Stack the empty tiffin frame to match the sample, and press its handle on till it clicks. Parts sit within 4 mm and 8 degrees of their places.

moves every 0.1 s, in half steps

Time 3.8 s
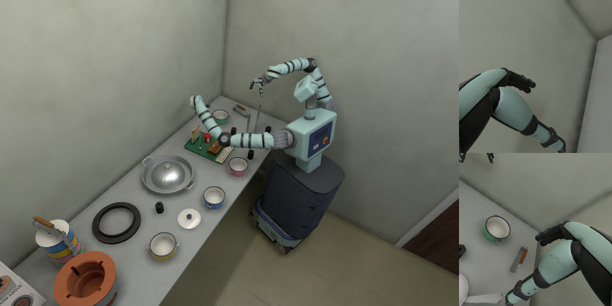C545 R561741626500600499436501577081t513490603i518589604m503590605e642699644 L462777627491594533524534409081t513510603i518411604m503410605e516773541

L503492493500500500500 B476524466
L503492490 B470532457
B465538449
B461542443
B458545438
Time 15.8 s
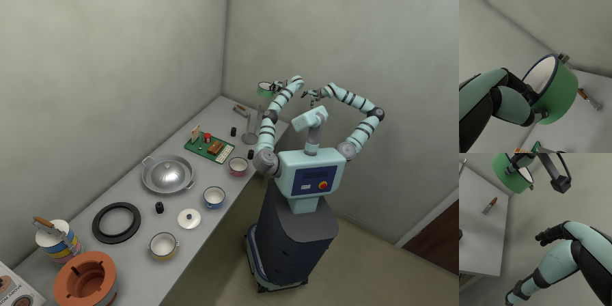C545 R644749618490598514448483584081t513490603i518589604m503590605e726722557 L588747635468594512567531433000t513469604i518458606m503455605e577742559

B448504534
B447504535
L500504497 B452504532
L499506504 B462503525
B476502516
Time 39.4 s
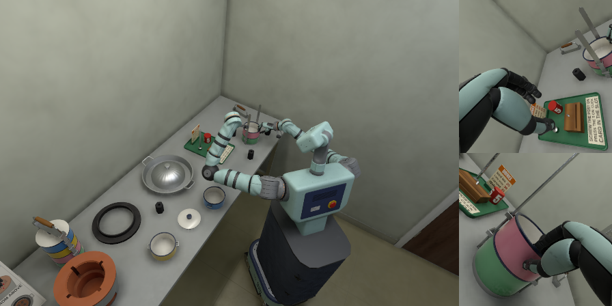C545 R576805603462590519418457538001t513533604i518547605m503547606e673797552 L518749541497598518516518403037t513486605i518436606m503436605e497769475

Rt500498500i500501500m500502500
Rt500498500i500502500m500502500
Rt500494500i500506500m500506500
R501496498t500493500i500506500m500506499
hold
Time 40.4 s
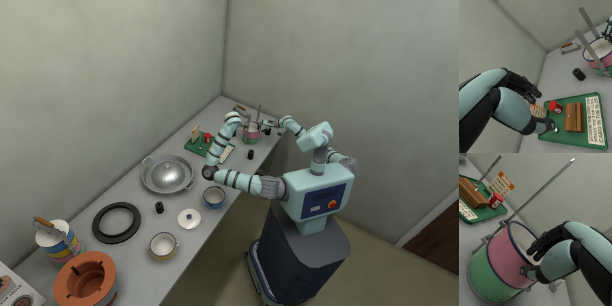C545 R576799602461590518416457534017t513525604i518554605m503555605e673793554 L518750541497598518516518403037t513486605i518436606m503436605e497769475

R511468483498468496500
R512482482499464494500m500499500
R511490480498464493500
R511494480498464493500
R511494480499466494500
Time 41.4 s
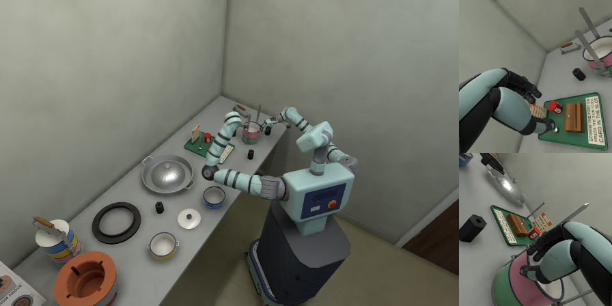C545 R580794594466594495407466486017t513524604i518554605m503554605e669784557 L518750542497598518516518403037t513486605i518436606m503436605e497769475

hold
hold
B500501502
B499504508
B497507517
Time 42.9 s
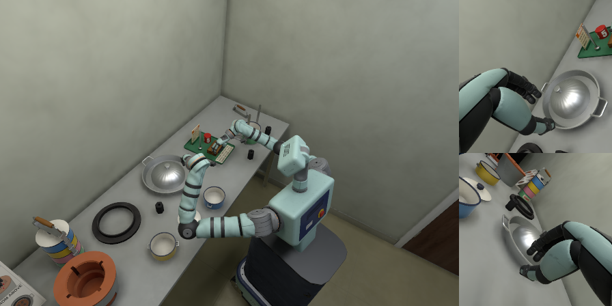C545 R499794532472594480423466446017t513524604i518554605m503554605e600784542 L467750458490598515558518420037t513486605i518436606m503436605e478769394

B486532579
B486532579
B486532578
B487531576
B488529572
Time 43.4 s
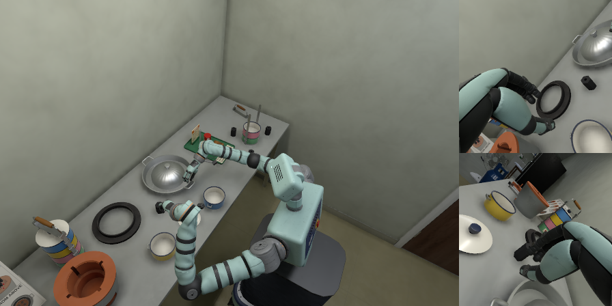C545 R465794474479594473442466426017t513524604i518554605m503554605e559784514 L457750394486598511579518441037t513486605i518436606m503436605e486769337

B489527567
B489526562
B490523556
B492520549
B494517541
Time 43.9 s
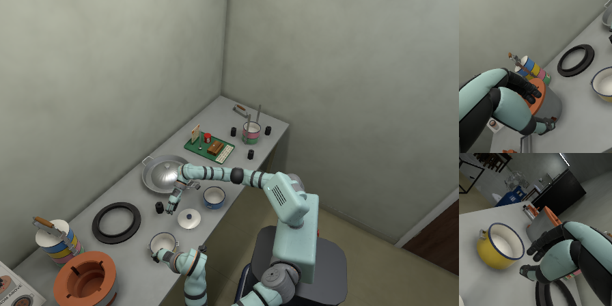C545 R453794427485594469460466415017t513524604i518554605m503554605e533784485 L462749347483598508590518460037t513486605i518436606m503436605e504769296

B495514533
B496510525
B497506516
hold
hold
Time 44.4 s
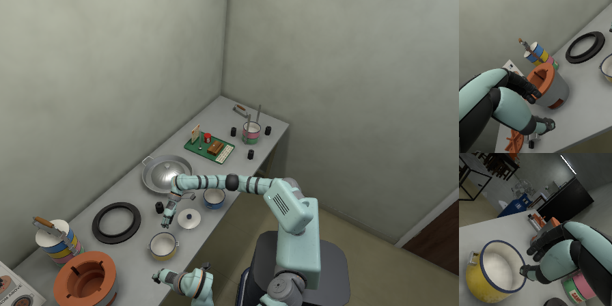C545 R451794413487594468466466412017t513524604i518554605m503554605e526784473 L466749333483598507592518466037t513486605i518436606m503436605e513769282

hold
hold
hold
hold
hold
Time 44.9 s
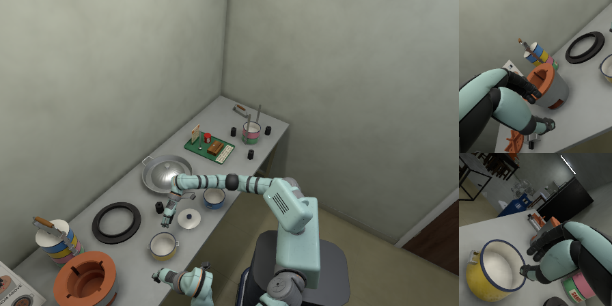C545 R451794413487594468466466413017t513524604i518554605m503554605e526784473 L465750333483598506592518466037t513486605i518436606m503436605e513769282

hold
hold
hold
R503512500
R503530500
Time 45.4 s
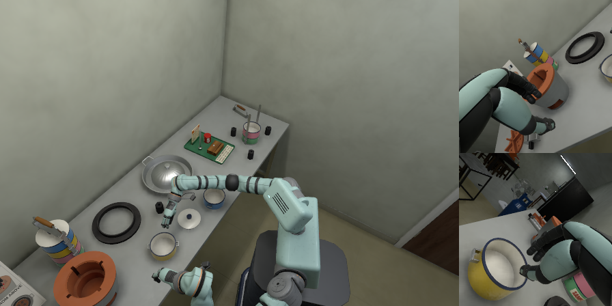C545 R451796413488594468466466413017t513524604i518554605m503554605e527784473 L465749334483598506592518466037t513486605i518436606m503436605e513769282

R502546501
R503556503500502500500
R503548503
R503532500
R503514500
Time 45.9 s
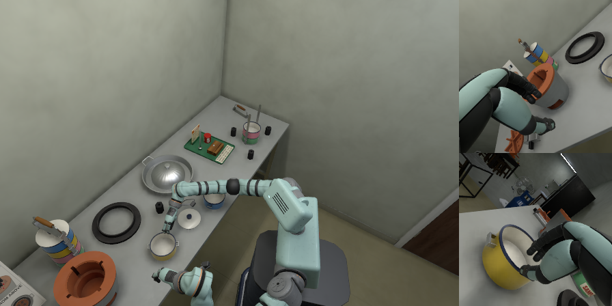C545 R451809413487594468465466413017t513524604i518554605m503554605e529791472 L465749334483598506592518466037t513486605i518436606m503436605e513769282

hold
hold
R503508503
R503522500
R503530500
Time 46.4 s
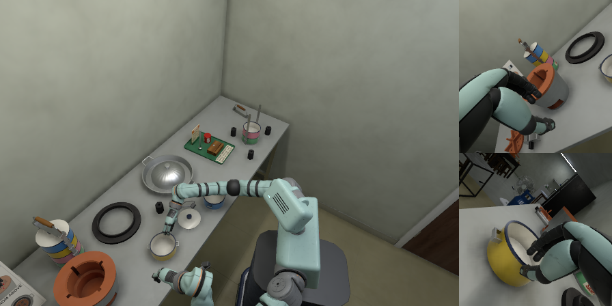C545 R451813413487594468465466413017t513524604i518554605m503554605e530793471 L465750334483598506592518466037t513486605i518436606m503436605e513769282

R503532500500502500500t500503500i500497500m500498500
R504530501t500505500i500495500m500495500
R504522501t500505500i500495500
R502510501t500505500i500495500m500495500
Rt500505500i500495500m500495500
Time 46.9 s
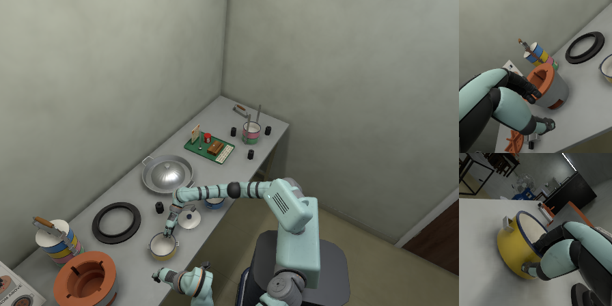C545 R450820413487594468464466413006t513530605i518548606m503548605e531796470 L465749334483598506592518466037t513486605i518436606m503436605e513769282

Rt500505500i500494500m500495500
R504496501t500505500i500494500m500495500
Rt500503499i499497499m500499499
Rt501509496i499495497m500498498
Rt502514494i499492496m501497498
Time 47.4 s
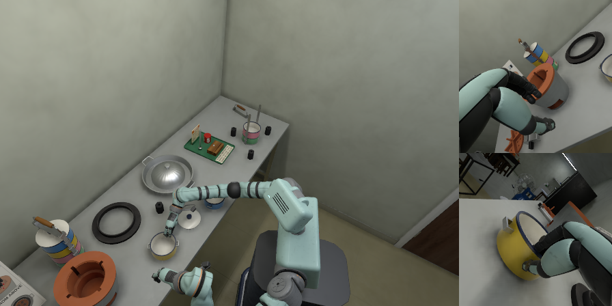C545 R451820413487594468464466413001t513532604i518545605m503546605e531796470 L465750334483598506592518466037t513486605i518436606m503436605e513769282

Ri499492496m501496498
R503484503497500503500t501513495i499491496m501495498
R503472503495500503500
R503462503493500502500
R504456501493500502500
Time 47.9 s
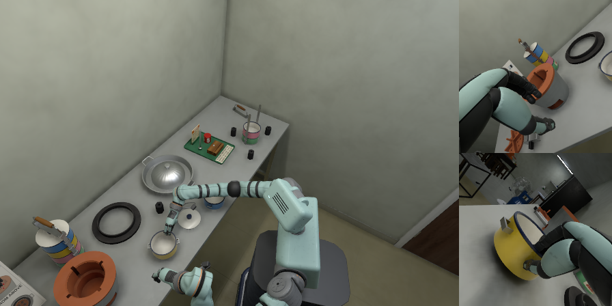C545 R451814413486593465465462414000t512533604i518545605m504546606e531796471 L465749334483598506592518466037t513486605i518436606m503436605e513769282

R504460501495500503500
R503470503495500503500
R502482501
hold
hold
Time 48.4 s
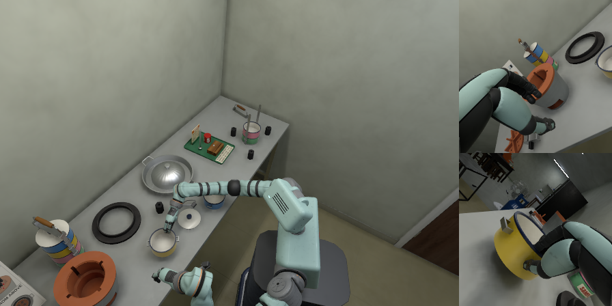C545 R451809413484592463465460415000t512533604i518545605m504546606e531794472 L465750334483598506592518466037t513486605i518436606m503436605e513769282

R504494501
hold
R503492503
R503478503499506502500
R504458501499514502500t503512496m500494497
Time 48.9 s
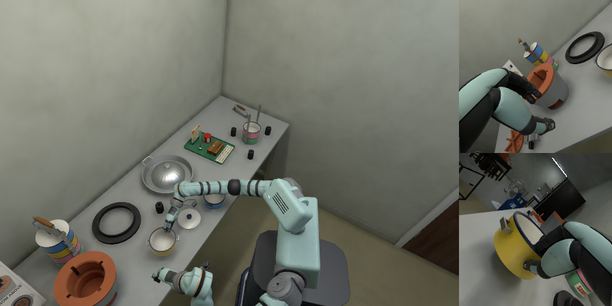C545 R451806413483591463463459417000t512533604i518545605m504546606e531794473 L465750334483598506592518466037t513486605i518436606m503436605e513769282

R504434501500522500500
R504414501502530501500
R506404499500534503500
R506400499500534503500
R506398499500536503500
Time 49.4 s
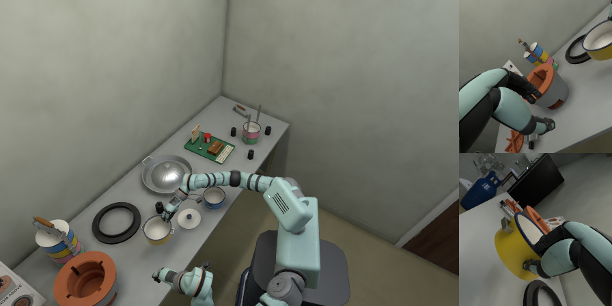C545 R451782413472592472440460431000t513533604i518545605m504546605e530785480 L465749334483598506592518466037t513486605i518436606m503436605e513769282

R504398498500536503500
R503400500500536503500
R506402502500536503500
R508410512502534501500
R511422522503534503500
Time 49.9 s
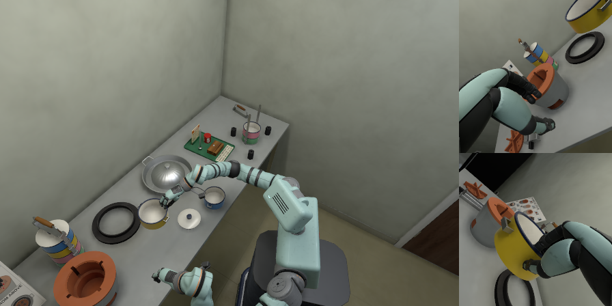C545 R451757415462591485421460454000t513533604i518545605m504546605e526766481 L465750334483598506592518466037t513486605i518436606m503436605e513769282

R514438537502536504500i500492497e499462504
R517452549500536503500
R521468566500536503500
R525482577503536503500
R528492587503536503500
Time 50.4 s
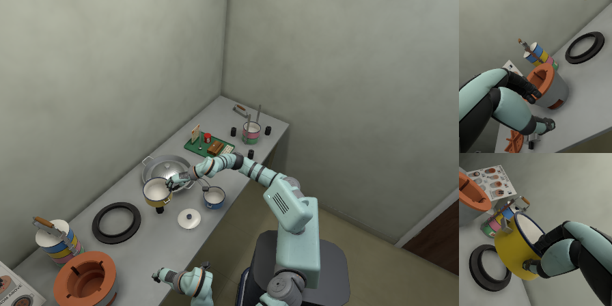C545 R456747433457590501411458483000t513533604i519545605m504546605e529758487 L465750334483598506592518466037t513486605i518436606m503436605e513769283

R528498592502536501500
R528500592502534501500
R528500592503534503500
R527500594503536503500
R527498594502536501500
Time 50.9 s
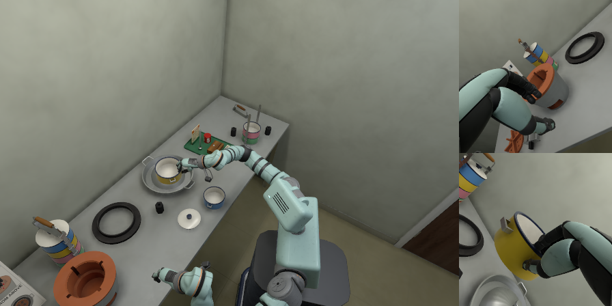C545 R463748459458589517411456513000t513533604i519545605m504546605e540756500 L465749334483598506592518466037t513486605i518436606m503436605e513769283

R527500591503536500500
R527500591503536500500
R527500594503536503500
R527500594503536503500
R528498592502536501500
